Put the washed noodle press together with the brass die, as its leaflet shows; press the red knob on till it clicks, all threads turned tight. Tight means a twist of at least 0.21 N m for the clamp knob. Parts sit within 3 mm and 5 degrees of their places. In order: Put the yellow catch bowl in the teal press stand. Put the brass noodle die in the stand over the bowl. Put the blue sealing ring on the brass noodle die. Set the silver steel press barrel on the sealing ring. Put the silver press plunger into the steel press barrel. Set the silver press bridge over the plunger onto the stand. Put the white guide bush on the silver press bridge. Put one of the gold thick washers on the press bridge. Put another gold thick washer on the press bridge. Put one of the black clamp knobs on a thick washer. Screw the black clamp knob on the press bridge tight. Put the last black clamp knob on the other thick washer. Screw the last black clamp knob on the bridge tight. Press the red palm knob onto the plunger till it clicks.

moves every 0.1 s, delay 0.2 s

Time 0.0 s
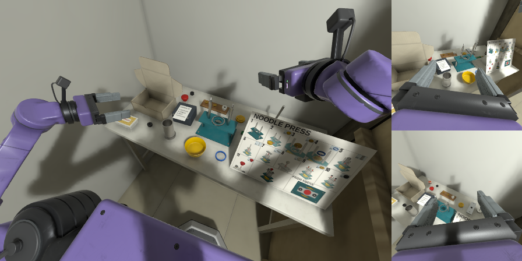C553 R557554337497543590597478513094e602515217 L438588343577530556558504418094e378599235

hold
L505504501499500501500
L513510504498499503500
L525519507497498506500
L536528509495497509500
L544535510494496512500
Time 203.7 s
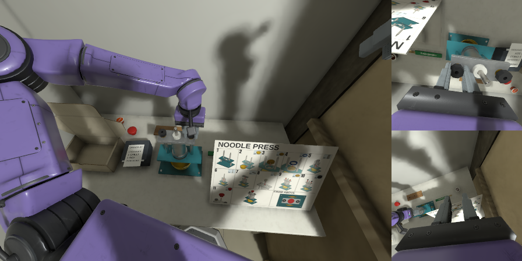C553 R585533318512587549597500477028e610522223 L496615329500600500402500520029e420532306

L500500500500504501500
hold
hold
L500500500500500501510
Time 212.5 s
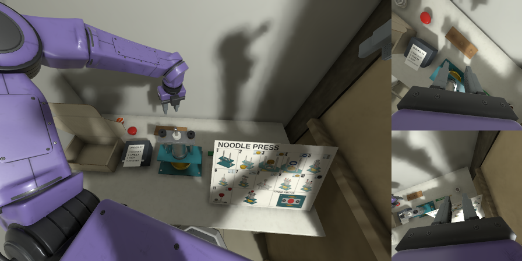C553 R585533318512587549597500477028e610522223 L471615363480597515588511547043e430523302

L447532517509479505505e498511509
L445534513508480505500
L444535510508480505505
L444536506507480506500
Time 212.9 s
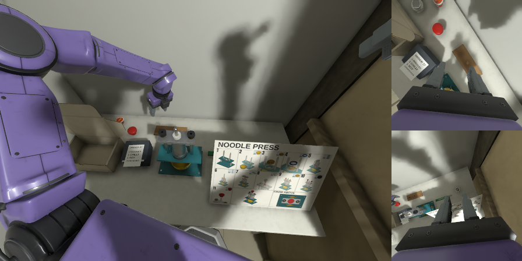C553 R585533318512587549597500477028e610522223 L456623370470594518574511566054e430526305

L444535505508479506506
L445534504508479506500
L446534504508479505505
L448535503508480505500
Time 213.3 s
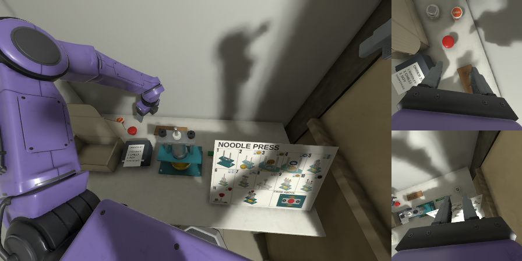C553 R585533318512587549597500477028e610522223 L435637374459589517553508585065e429532309

L452535503507482505500
L463532502505487504500
L477525502503493502500
L489516501
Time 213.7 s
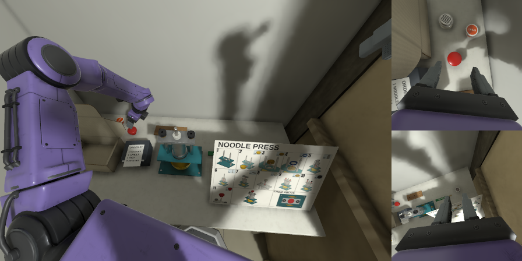C553 R585533318512587549597500477028e610522223 L416649375450585514530502595070e427540314

L496508500
L499503500
hold
hold
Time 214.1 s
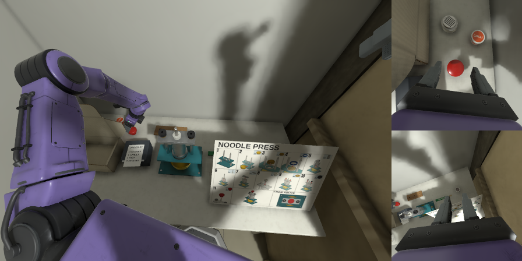C553 R585533318512587549597500477028e610522223 L410656376447584513524500597070e426545316

hold
L498507500e504504503
L496514501
L494521501
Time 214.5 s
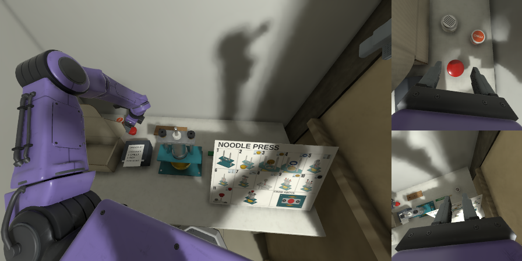C553 R585533318512587549597500477028e610522223 L410656376447584513524500597070e426546316

L494523502
L494522502
L494519501
L496512500
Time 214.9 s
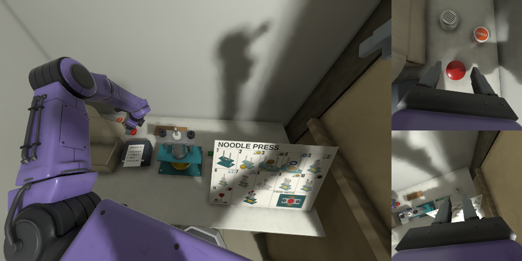C553 R585533318512587549597500477028e610522223 L408663376447584513524500597070e427550318

L498507500
hold
hold
hold
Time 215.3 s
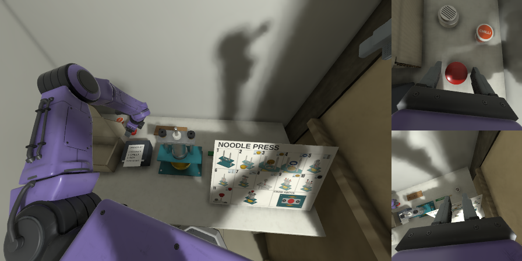C553 R585533318512587549597500477028e610522223 L407668376447584513524500597070e427554320

L500500500500500500460
L500499500500500500460
L500499500500500500460
L500500500500500500490
L500500500500500500490
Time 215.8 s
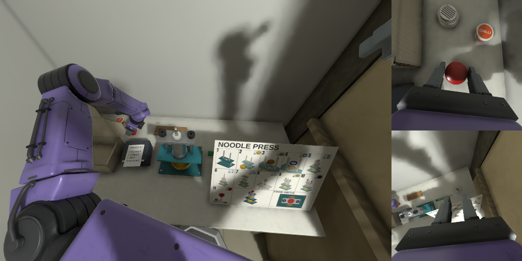C553 R585533318512587549597500477028e610522223 L407668376447584513524500597051e427554320

L500500500500500500490
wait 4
L501490500
L502480500
L508467501500503500500
L514458502500506500500
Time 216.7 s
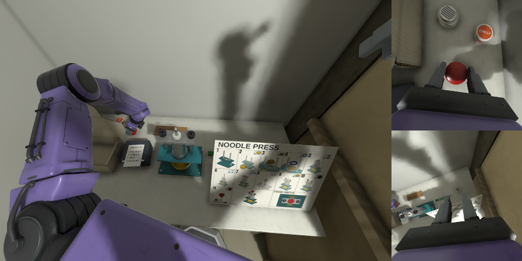C553 R585533318512587549597500477028e610522223 L407667376447584513524500597050e427554320

L523451505500510500500
L529447506500513501500
L533446507500515501500e508462481
L535446505500516500500e508463479
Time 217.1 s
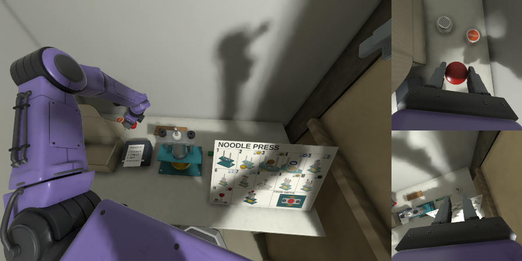C553 R585533318512587549597500477028e610522223 L412652378449584518532500595050e426544315

L537447501500517500500
L538448494499518500500
L539450487499517500500
L539452481500517500500
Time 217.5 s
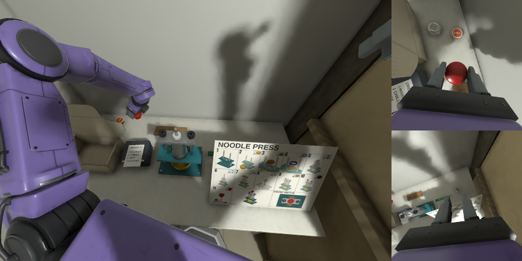C553 R585533318512587549597500477028e610522223 L425633379453584528550500587050e428531308

L539456476500516500500
L539459471500515500500
L539461467499514500500
L539463464499514500500
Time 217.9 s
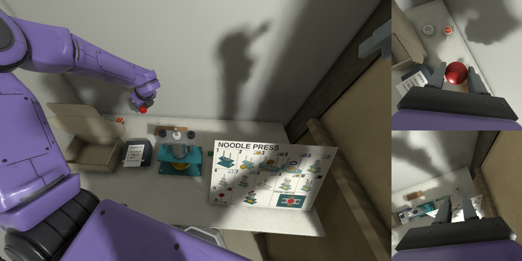C553 R585533318512587549597500477028e610522223 L437619374459584536565500576050e428519297

L539465461499513500500e499480462
L538468459499512500500e483492472
L539469458499511500500e461509488
L539469459500511500500e451520502
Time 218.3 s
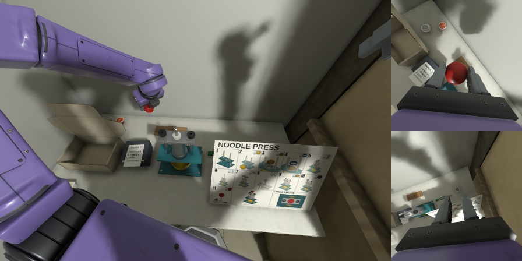C553 R585533318512587549597500477028e610522223 L452604360466584543578500562050e427511284

L538469460500511499500e461520506
L538471460500512500500e476514505
L540476460499515500500e484513508
L540482462499517500500e489515513
